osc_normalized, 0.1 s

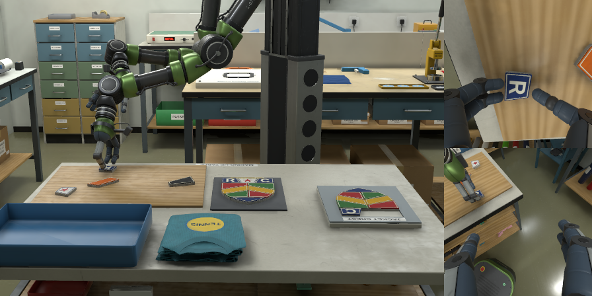R 543 -151 998, 54 36 -76, 52 -85 -3, 126, tips 0 -75 146, 12 74 147, -12 74 147. L 637 117 872, 0 0 -100, 64 77 0, 41, tips 0 29 129, 12 -28 131, -12 -28 131. Base. Camera 1155 1859 1435, -45 -85 -27, -88 47 0

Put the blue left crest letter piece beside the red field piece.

[0.000, 0.000, 0.000, 0.000, 0.000, 0.000, -1.00, 0.000, 0.000, 0.000, 0.000, 0.000, 0.000, 0.000, 0.000, 0.000, 0.000, 0.002, -0.010, 0.000, 0.000, 0.000, 0.36, 0.000, 0.000, 0.000, 0.000, 0.000, 0.000, 0.000, 0.000, 0.000, 0.000, 0.000, 0.000]
